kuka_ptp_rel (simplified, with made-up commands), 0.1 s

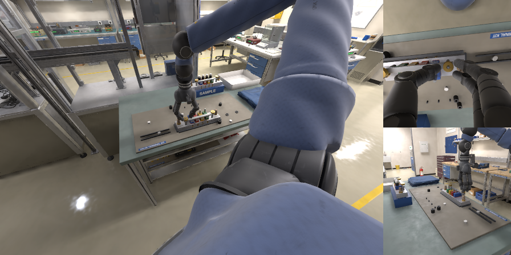R joints -19 123 11 130 -62 16 88, 523 -483 110, -1 0 -100, 58 81 0, 27, tips 0 -26 176, 15 24 178, -15 24 178. Torso joints 596. Base. Head -48 44. Camera 108 -69 586, 48 -53 -70, -74 -67 0

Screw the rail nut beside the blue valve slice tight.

PTP_REL {A1 -0.01, A2 0.40, A3 -0.39, A4 -0.06, A5 0.53, A6 0.02, A7 -10.08}
GRIP(27.5)
